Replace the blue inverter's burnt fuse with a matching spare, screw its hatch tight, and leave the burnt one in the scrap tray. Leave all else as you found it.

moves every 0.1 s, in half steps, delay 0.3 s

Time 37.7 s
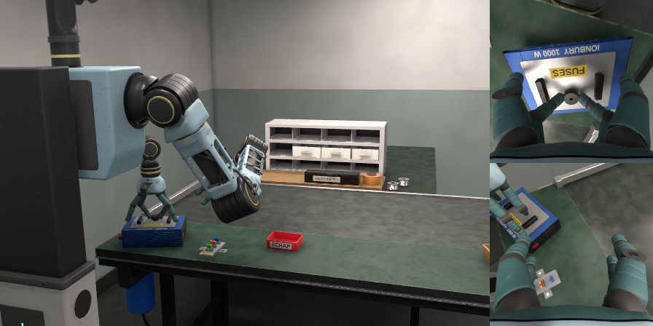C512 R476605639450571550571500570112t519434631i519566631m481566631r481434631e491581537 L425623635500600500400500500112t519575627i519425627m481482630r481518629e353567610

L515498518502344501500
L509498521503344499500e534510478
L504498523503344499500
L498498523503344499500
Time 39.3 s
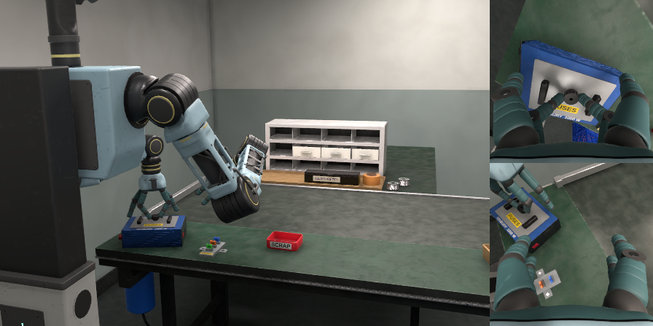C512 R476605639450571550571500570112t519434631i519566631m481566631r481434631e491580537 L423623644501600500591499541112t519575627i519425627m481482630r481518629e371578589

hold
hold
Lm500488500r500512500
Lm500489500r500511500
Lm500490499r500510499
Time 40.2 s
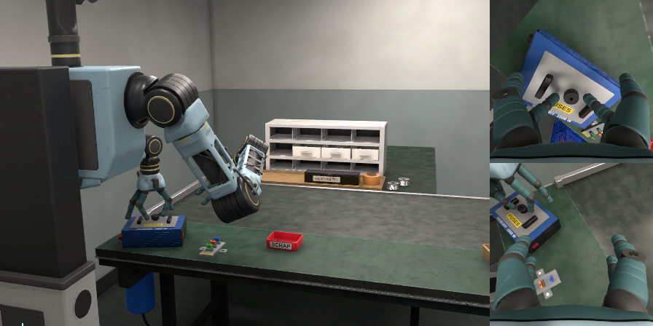C512 R476605639450571550571500570112t519434631i519566631m481566631r481434631e491580537 L423623644500600500584500555112t519575627i519425627m481472629r481528629e372579587

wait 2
L506498502500550500500
L513498505500600500500e484486539
L519498505500640500500
L521500501500652500500
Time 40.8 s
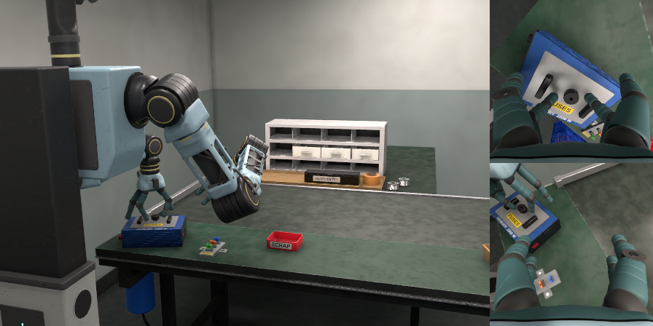C512 R476605639450571550571500570112t519434631i519566631m481566631r481434631e491580537 L423623644500600500584500555112t519575627i519425627m481471631r481529631e372579587

L521500495500654500500
L519498488500656500500
L517498483498656499500
L513498481498656499500e479484535
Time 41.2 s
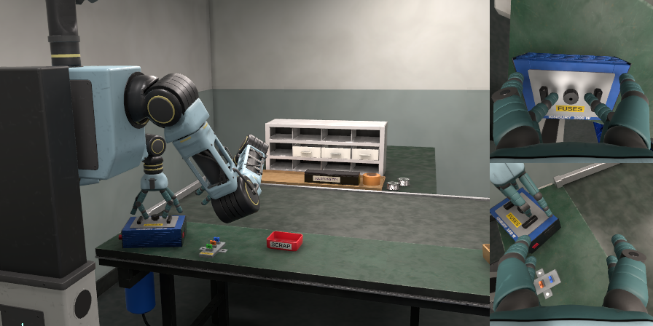C512 R476605639450571550571500570112t519434631i519566631m481566631r481434631e491580537 L426623644500600500600500493112t519575627i519425627m481471631r481529631e370577593

L508498477498654499500e475484533
L503500475498654499500
L497498473498656499500
L492500476498656499500
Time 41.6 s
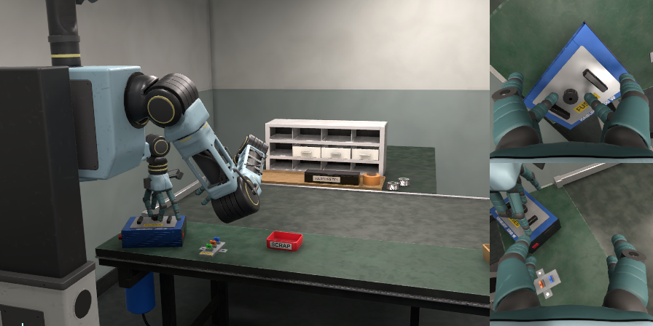C512 R476605639450571550571500570112t519434631i519566631m481566631r481434631e491580537 L429622642499600500557501418112t519575627i519425627m481471631r481529631e367574598

L489498477498656499500
L484500479498656499500
L480498484498656499500
L477500487498656499500
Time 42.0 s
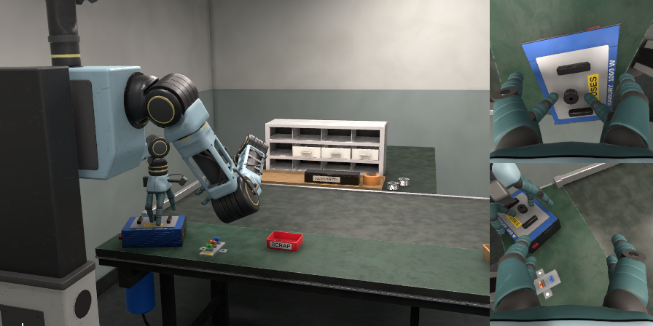C512 R476605639450571550571500570112t519434631i519566631m481566631r481434631e491580537 L430622638499600500471500404112t519575627i519425627m481471631r481529631e362572603

L473498492500654500500
L474500497500654500500
L473498503500656500500
L476498508499656502500
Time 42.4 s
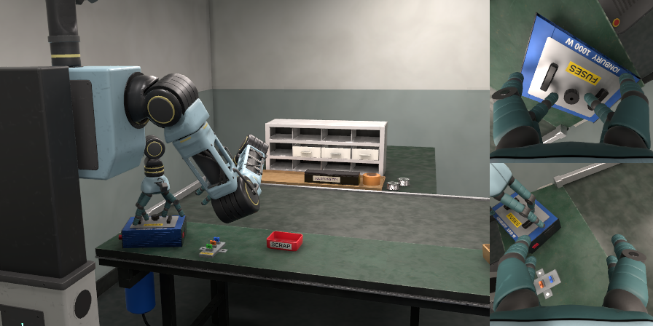C512 R476605639450571550571500570112t519434631i519566631m481566631r481434631e491580537 L427623636500600500407500463112t519575627i519425627m481471631r481529631e356570607

L478498513499656502500
L483498517500656500500
L486500520500656500500
L492500523500656500500
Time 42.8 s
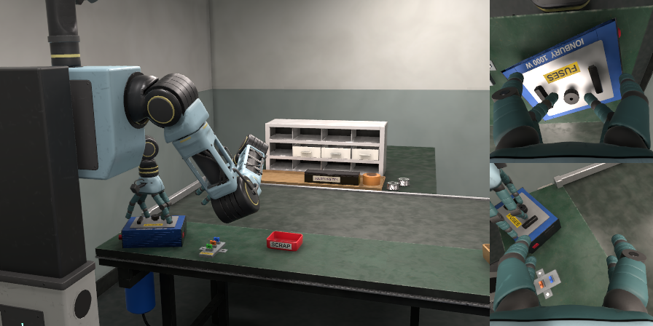C512 R476605639450571550571500570112t519434631i519566631m481566631r481434631e491580537 L423623636500600501413500549112t519575627i519425627m481471631r481529631e350565612

L495498524500656500500
L502498522500656500500
L509498522500656500500
L513498517500648500500
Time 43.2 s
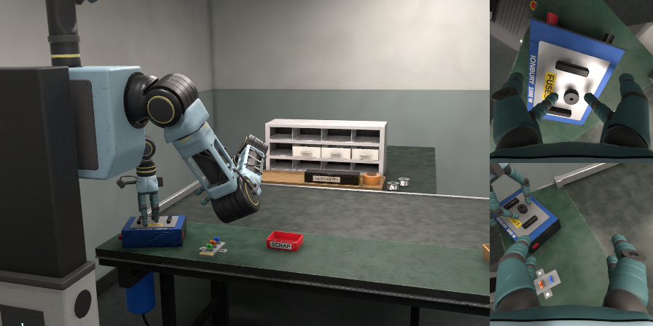C512 R476605639450571550571500570112t519434631i519566631m481566631r481434631e491580537 L421623639500600500484500599112t519575627i519425627m481471631r481529631e348560616

L510498512500606500500
hold
L499498502503520499500
hold
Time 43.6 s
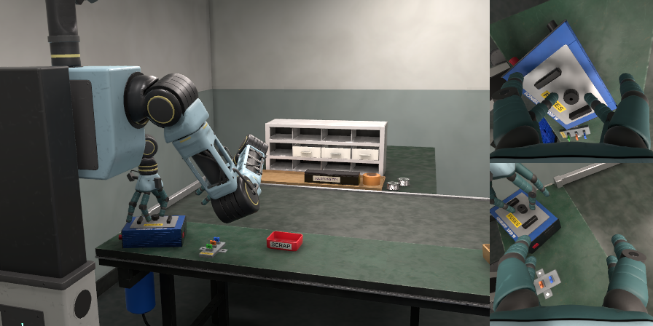C512 R476605639450571550571500570112t519434631i519566631m481566631r481434631e491580536 L422623643500600500566500575112t519575627i519425627m481471631r481529631e351555618

hold
L499500497500500500500
hold
hold
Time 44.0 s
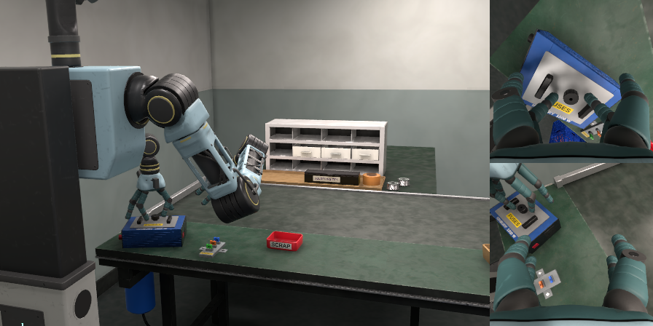C512 R476605639450571550571500570112t519434631i519566631m481566631r481434631e491580536 L423623644500600500583500556112t519575627i519425627m481471631r481529631e351554619

Lm500510501r500490501
Lm500518495r500482495
Lm500518495r500482495
Lm500518494r500482494
